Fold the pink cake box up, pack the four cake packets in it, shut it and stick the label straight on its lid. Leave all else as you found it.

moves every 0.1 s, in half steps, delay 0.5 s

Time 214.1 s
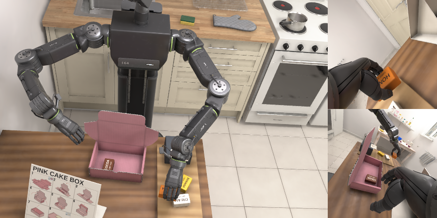C546 R437784475507598516592500460060t512503605i517575605m503575605r490576602l477578591e380748542 L535804427495598482527518594039t513488604i518436605m503436605r489435602l477435592e585745517

L437496576504574504500
L422506574504572504500
L408512571502572504500
L396520568502570504500e438534470
L386524565502568504500
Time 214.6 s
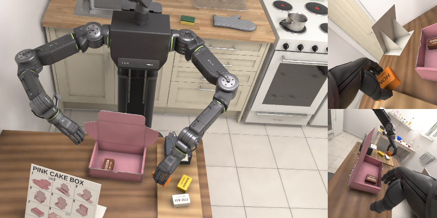C546 R437784475507598516592500460060t512503605i517575605m503575605r490576602l477578591e380748542 L527801444487598489570517569039t513488604i518436605m503436605r489435602l477435592e594743521

L382526563502566502500
L388526560502562502500
L419518543502546502500
hold
L485502511
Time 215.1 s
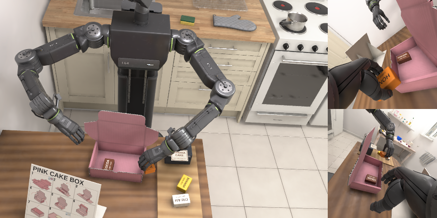C546 R437784475507598516592500460060t512503605i517575605m503575605r490576602l477578591e380748542 L514802457482598497593518532039t513488604i518436605m503436605r489435602l477435592e589751520

hold
hold
hold
hold
hold
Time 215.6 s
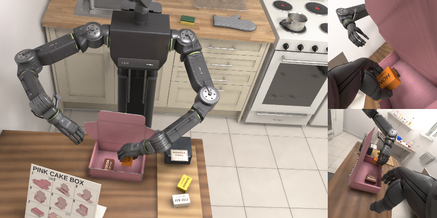C546 R436785475507598516592500460060t512503605i517575605m503575605r490576602l477578591e380748542 L492807469482598507598519491039t513488604i518436605m503436605r489435602l477435592e573756514

L502498500
hold
hold
hold
L500534502
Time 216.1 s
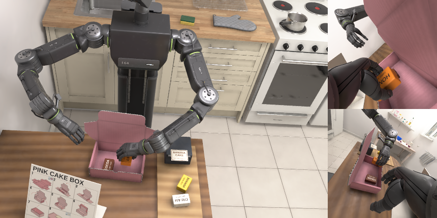C546 R436784475507598516592500460060t512503605i517575605m503575605r490576602l477578591e380748542 L492807469481598507598519490039t513488604i518436605m503436605r489435602l477435592e573756514

L498568502
L498598502e463548508
L500604502e459548510
L502592502
L502572504t500485498i499507499m501505499r501501500
L504544504t500495500i500502500m500502500r500501500
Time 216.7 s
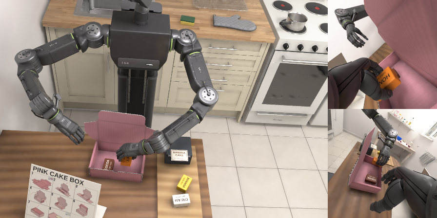C546 R436784475507598516592500460060t512503605i517575605m503575605r490576602l477578591e380748542 L492808469481598507598519490039t513488604i518436605m503436605r489435602l477435592e572757514

Lt500501500i500499500m500499500r500499500l500499500
Lt500501500l500498500
Lt500501500i500498500m500498500r500497500l500498500
Lt500502500i500498500m500497500r500497500l500497500
Lt500505500i500494500m500493500r500494500l500494500
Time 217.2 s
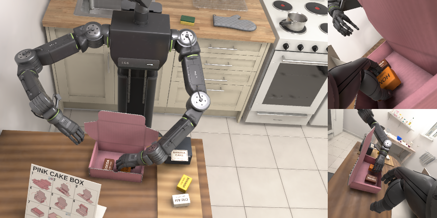C546 R436784475507598516592500460060t512503605i517575605m503575605r490576602l477578591e380748542 L491826468481598508598520490039t513488604i518436605m503436605r489435602l477435592e565766516

Lt500508500i500493500m500492500r500493500l500492500
Lt500508500
Lt500507500
Lt500506499
L502500502
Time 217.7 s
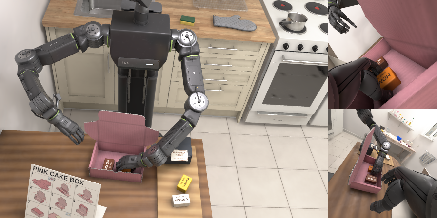C546 R436784475507598516592500460060t512503605i517575605m503575605r490576602l477578591e380748542 L492830469481598507598519490044t513490605i518433605m503434606r489433602l477432592e564767516

Lt499504499
hold
hold
Lt499502500
Lt499501500
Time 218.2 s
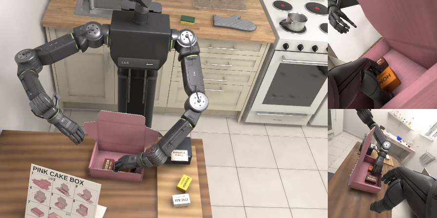C546 R436784475507598516592500460060t512503605i517575605m503575605r490576602l477578591e380748542 L491830469482598507598519490057t513496605i518427605m503426606r489426602l477426592e564767516

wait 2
L502460502t499500500
L502418502
L504384500t500498500e541442484
L510378501500498500500e543436486
L535396490500486498500e552440495
L564420476498474496500e564448506
L596444462498460496500t500499500
L617460453496450494500
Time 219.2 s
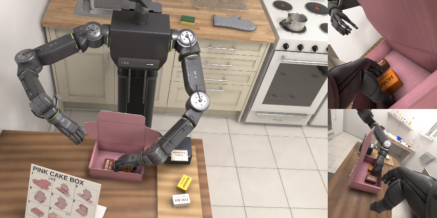C546 R436785475507598516592500460060t512503605i517575605m503575605r490576602l477578591e380748542 L492825468482598507598519490059t512498604i518426605m503426606r489426602l477426592e566765516

L627470447496444494500
L627474447496442494500t500502500i500497500m500498500r500497500l500496499
L617480449496440494500e560464530
L605484452498438494500
L589490455498436496500
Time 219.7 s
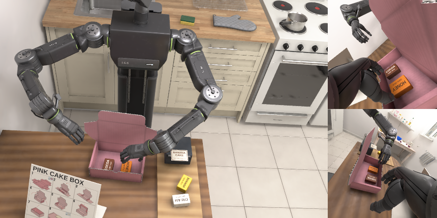C546 R436784475507598516592500460060t512503605i517575605m503575605r490576602l477578591e380748542 L497807466483598504598517498057t512496604i518426605m503426606r489426602l477426592e579753515

L574494460498432496500m500499500
L562500464498430498500
L552502467500428498500
L546504467500428500500
L544506466500428500500
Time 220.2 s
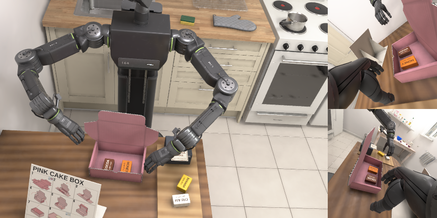C546 R437784475507598516592500460060t512503605i517575605m503575605r490576602l477578591e380748542 L524801453488599496591513540061t512497604i518424605m503424605r489423602l477422591e593746522

L542506466498428500500e490494491
L542506464498428500500
L542504464496426498500
L544506465498426498500
L542508466498428498500
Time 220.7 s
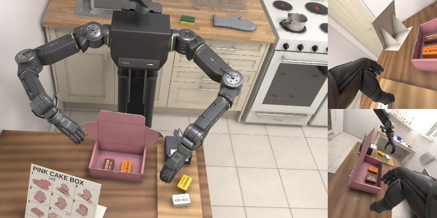C546 R437784475507598516592500460060t512503605i517575605m503575605r490576602l477578591e380748542 L537801445493599491561511578061t512498604i518424605m503423605r489423602l477422591e598740524

L540516468498432500500
L531540478498448498500
L519562487500466498500e463534482
L508556494
L504536500
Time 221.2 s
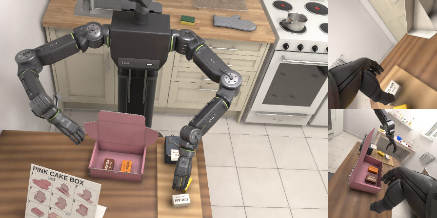C546 R437784475507598516592500460060t512503605i517575605m503575605r490576602l477578591e380748542 L546802438498599488516512598061t512498604i518424605m503423605r489423602l477422591e596740523

hold
hold
hold
hold
L498522500
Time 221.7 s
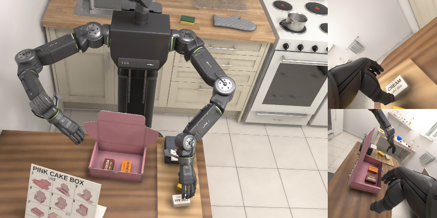C546 R437784475507598516592500460060t512503605i517575605m503575605r490576602l477578591e380748542 L552810433502599488483512598061t512498604i518424605m503423605r489423602l477422591e590746520

L498546496
L498560496
L500562496
L502558496
L502554496
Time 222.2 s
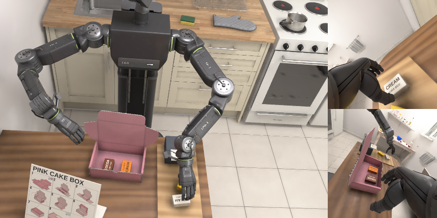C546 R437784475507598516592500460060t512503605i517575605m503575605r490576602l477578591e380748542 L552812433503599488482512598061t512498604i518424605m503423605r489423602l477422591e589747519

L502538498498500500500
hold
hold
Lt500496500i500503500m500503500r500503500l500506501
Lt500490500i500508500m500508500r500509500l500511501
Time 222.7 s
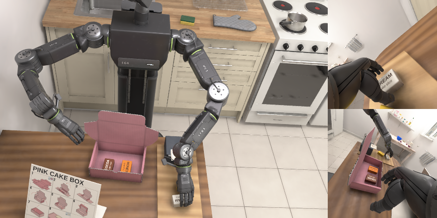C546 R437784475507598516592500460060t512503605i517575605m503575605r490576602l477578591e380748542 L551824431503599489482512598061t512498604i518424605m503423605r489423602l477422591e585753519

Lt500486500i500512500m500512500r500512500l500514501
Lt500487500i500512500m500512500r500512500l499506500
Lt500498500i500501500m500501500r500505500
Lt501493499i500501499m500498499r500501500
Lt501485498i500504499m500500499r500501500
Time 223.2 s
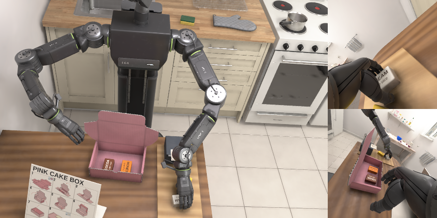C546 R437784475507598516592500460060t512503605i517575605m503575605r490576602l477578591e380748542 L551828431503599488482512598060t512497604i518424605m503424605r489424602l477423591e583756518

Lt501482497i500508499m500503499l500501500
Lt500482497i500511499m500506499r501503499
Li500512498
Ll501502500
Lt500482496
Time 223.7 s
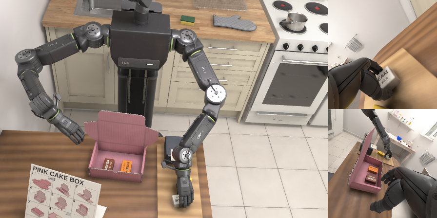C546 R437784475507598516592500460060t512503605i517575605m503575605r490576602l477578591e380748542 L551828431503599488482512598042t513487604i518433605m503432605r489434602l476434592e583756518

Li500510499r500502500
hold
hold
hold
L500462502e510472499
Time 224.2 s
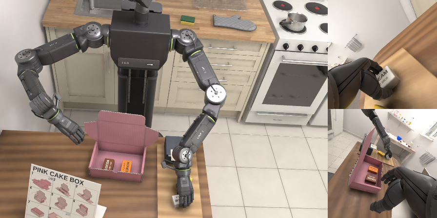C546 R437784475507598516592500460060t512503605i517575605m503575605r490576602l477578591e380748542 L551828431503599488482512598039t513486605i518434605m503434605r490435602l477435592e583756518

L500424502
L500394504500504500500
L496390508500508500500
L485406515502520500500
L475428525502534502500
L460452534502552502500t499482496l500501500e531466516
L452468539502564502500e527470514
L445478545502572502500e521472511
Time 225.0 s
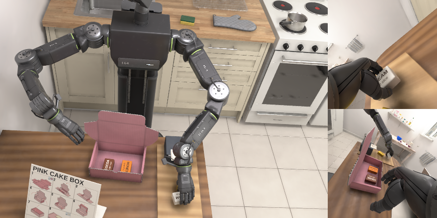C546 R437784475507598516592500460060t512503605i517575605m503575605r490576602l477578591e380748542 L551819431503599488483513598039t513486604i518434605m503434605r490435602l477435592e586750518

L443482547502574502500
L443484549502574502500
L443484547502574504500
L441484547502574504500
L439484545502574504500
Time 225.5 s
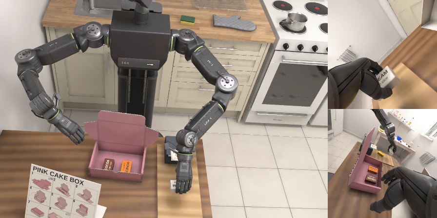C546 R437784475507598516592500460060t512503605i517575605m503575605r490576602l477578591e380748542 L546805435499599488507512599039t513486604i518434605m503434605r490435602l477435592e593742521

L433486546502572504500
L425490546502570504500
L413496545502566504500
L401502546502562504500
L389510546502556502500e438530466
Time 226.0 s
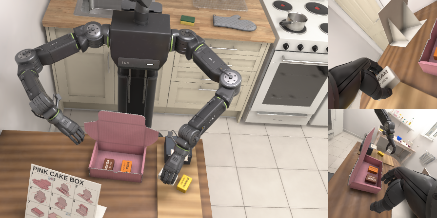C546 R437784475507598516592500460060t512503605i517575605m503575605r490576602l477578591e380748542 L534802445493599492555510583039t513486604i518434605m503434605r490435602l477435592e596738522

L381514545502552502500e428524464
L375516545502548502500
L373516545502546502500
L373516545500546502500t498482496m501504500l499501500
L373518547500546502500
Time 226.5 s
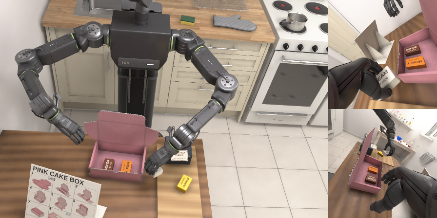C546 R437784475507598516592500460060t512503605i517575605m503575605r490576602l477578591e380748542 L518801453489599497587511549039t513486604i518434605m503434605r490435602l477435592e591743520

L373518547500546502500e385528477
L379516543500544502500e383524483
L414510533500532502500e412516491
L453506519m500505499l501502500e448510497
L485500509
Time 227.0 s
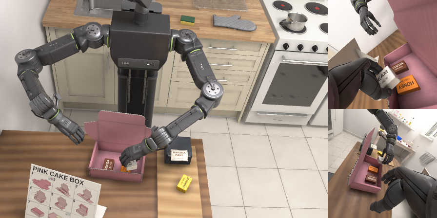C546 R436784475507598516592500460060t512503605i517575605m503575605r490576602l477578591e380748542 L496804461488599502597511519039t513486604i518434605m503434605r490435602l477435592e575749513

hold
hold
hold
L500524502
L498548502
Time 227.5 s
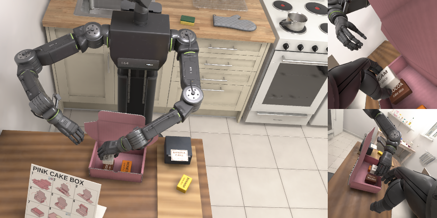C546 R436785475507598516592500460060t512503605i517575605m503575605r490576602l477578591e380748542 L472808470489599506599512490039t512486604i518434605m504434605r490434602l476434592e556753510

L500568502
L500570504
L502560504t500482496l500502500
L502546504t500486497i500508499m500503499r500502500
L502526502t500495500i500503500m500501500r500501500l500501500
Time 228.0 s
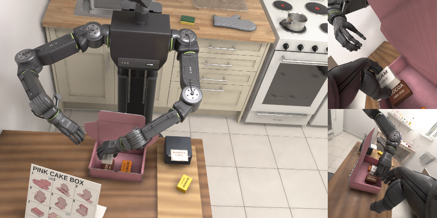C546 R436784475507598516592500460060t512503605i517575605m503575605r490576602l477578591e380748542 L472808470488599506599512489039t512486604i518434605m504434605r490434602l477434592e555753510

Lt500501500i500499500m500499500r500499500l500499500
Lt500501500i500498500m500498500r500498500l500498500
Lt500501500i500498500m500498500r500497500l500497500
Lt500502500i500498500m500497500r500497500l500497500
Lt500506500i500495500m500495500r500494500l500493500
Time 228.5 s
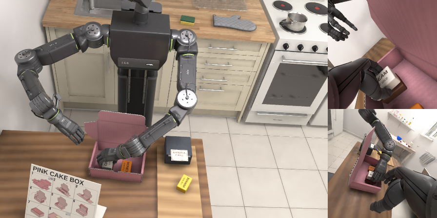C546 R436784475507598516592500460060t512503605i517575605m503575605r490576602l477578591e380748542 L472821470488599506599512489039t512486604i518434605m504434605r490434602l477435591e551761512

Lt500507500i500494500m500494500r500494500
Li500496500m500496500l501497500
hold
hold
hold
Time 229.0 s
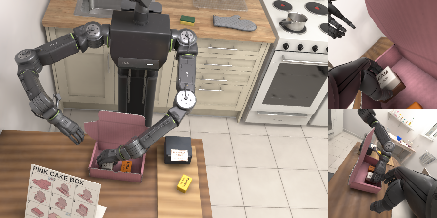C546 R436784475507598516592500460060t512503605i517575605m503575605r490576602l477578591e380748542 L472823470488599506599512489044t512489605i518431605m503432605r489432602l477432592e550762512

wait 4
L502458502e511474491
L506422502e525454483
L520400497500496500500
L543406492500488500500
L577430482498478500500
L608454472498470500500
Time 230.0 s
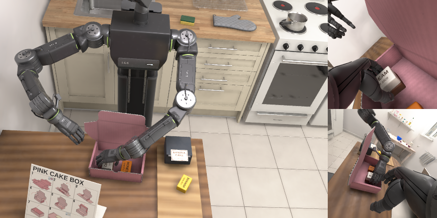C546 R436784475507598516592500460060t512503605i517575605m503575605r490576602l477578591e380748542 L472823470488599506599512489056t512495605i518426605m503426605r489426602l478426592e550762512

L628472465498466500500e605474520
L636480462498464500500e601478526
L636482462498462500500e596476532
L636482462496460500500e592478535
L636482464496460500500e584480537
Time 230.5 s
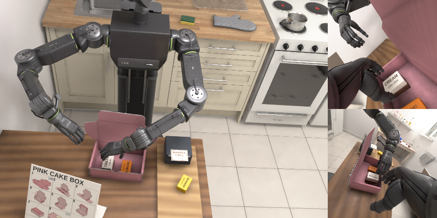C546 R436784475507598516592500460060t512503605i517575605m503575605r490576602l477578591e380748542 L479806467488599504599512497056t512495605i518426605m503426605r489426602l478426592e560753510

L636484464496460500500t500503500i500497500m500497500r500497500l499495499e578482541
L634486470498456500500t500508500i500492500m500491500r500491500l499491497
L630492477498452498500t500513499i500487499m500486500r500486500l499488495
L623498487498446498500t501512499i500488499m500488500r500490500
L618502495498440498500r500493500l499494497
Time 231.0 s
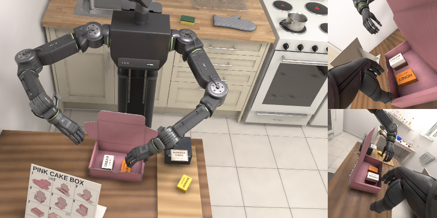C546 R436785475507598516592500460060t512503605i517575605m503575605r490576602l477578591e380748542 L506802459488599499597512523056t512495605i518426605m503426605r489426602l478426592e581747515

L614506503500436500500e557464547
L610510506500432500500e551464547
L604514510500432502500e543476545
L593522511500436500500
L570544510500450500500
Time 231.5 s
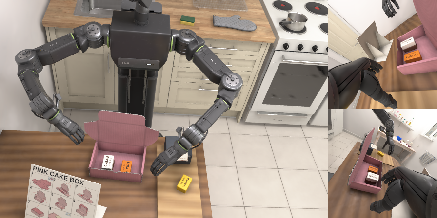C546 R437784475507598516592500460060t512503605i517575605m503575605r490576602l477578591e380748542 L532801453490599493584512553080t513509604i518412604m503412606r489413602l477414587e597743524

L546564509500468500500
L522558503
hold
L502512502
hold
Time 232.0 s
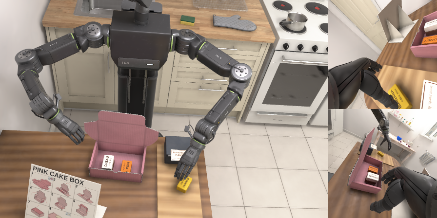C546 R437784475507598516592500460060t512503605i517575605m503575605r490576602l477578591e380748542 L552803453493599490555512582080t513510603i518411604m503411605r489410602l476413586e608738535

hold
hold
L498522500500502500500
L498546496500504500500
L496562496
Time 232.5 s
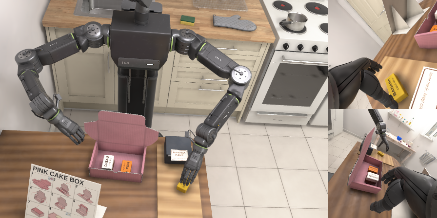C546 R437784475507598516592500460060t512503605i517575605m503575605r490576602l477578591e380748542 L557812454495599489543512589080t513510603i518411604m503411605r489410602l476413586e609742536

L496562496
L496558496
L496552498
L498538498
hold
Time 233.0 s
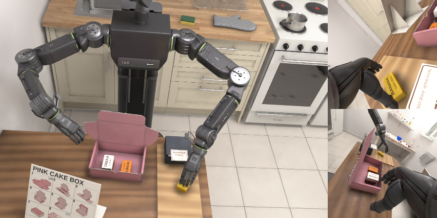C546 R437784475507598516592500460060t512503605i517575605m503575605r490576602l477578591e380748542 L557816454495599489544512589080t513510603i518411604m503411605r489410602l476413586e608743536

hold
Lt500493501i500503501m500502500r500502500l501502501
Lt500488501i499500500m500508500r500508500l501506503
Lt499486501m500512500r500511500l501509504
Lt499495500i500499500m500512500r500511500
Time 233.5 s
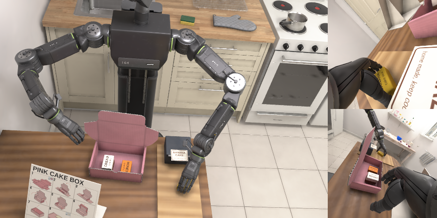C546 R437784475507598516592500460060t512503605i517575605m503575605r490576602l477578591e380748542 L556827452494599489545512588080t513510603i518411604m503411605r489410602l476413586e605750533

Li500501500m500499500r500499500l500501501
Lt500490501i500505502m500499500r501500500
L500498504t500482501i500508502m500501500
Lt501478500i500508502m500504500r500502500
Lt501481500m500505500
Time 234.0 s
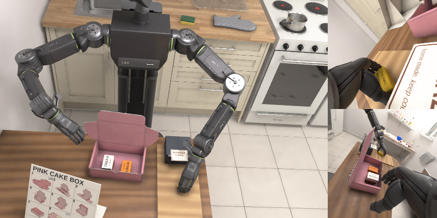C546 R437784475507598516592500460060t512503605i517575605m503575605r490576602l477578591e380748542 L557828452495599489545512588073t513500604i517411604m503419605r489418602l477420589e604750533

Lt501481499i500508502m500507500r500504501l500501500
hold
hold
Lr500503500
hold
hold
